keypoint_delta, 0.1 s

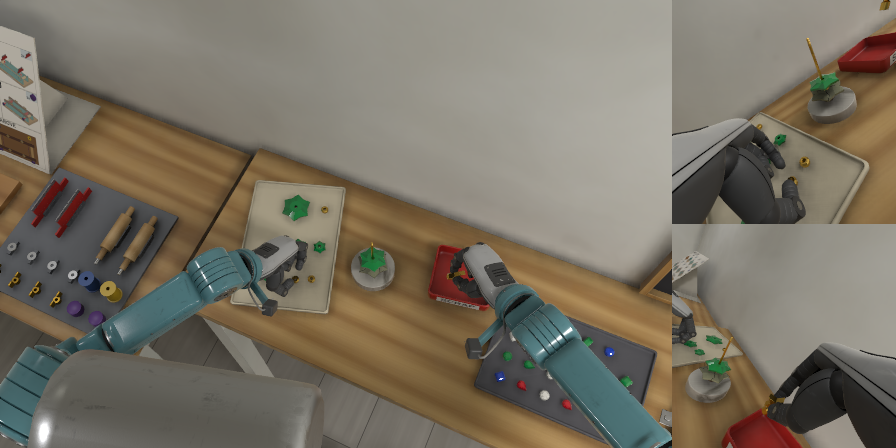R 128 1017 408, -31 91 28, -17 -34 92, 0, tips 15 38 124, 17 55 125, 6 45 63. L -151 1123 454, 19 98 -8, -46 2 -89, 9, tips 18 -30 107, 17 -65 108, 6 -43 73. Base. Camera 2038, -6 89 44, 100 7 0

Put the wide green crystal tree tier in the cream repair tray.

R500500500501501496499498504t501509497i502492497m500500500 L515478505497500494503500504t499507500i499494500m500500501
